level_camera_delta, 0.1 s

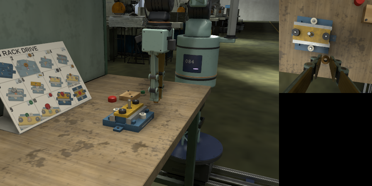R 67 297 951, -1 100 -1, 41 1 91, 29. Base. Camera 401, 0 30 96, 100 -1 0

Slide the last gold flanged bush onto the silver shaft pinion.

R450470487501500499490 B500500500
